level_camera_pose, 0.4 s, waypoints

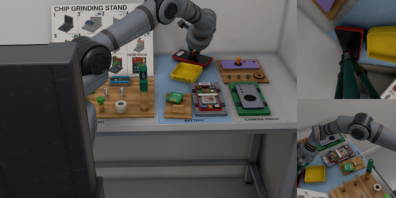R 177 713 1438, -5 73 68, 3 68 -73, 19. Base. Camera 1568, -1 55 83, 100 2 0
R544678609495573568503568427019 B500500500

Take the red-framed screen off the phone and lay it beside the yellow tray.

R544682609495573568504568427000
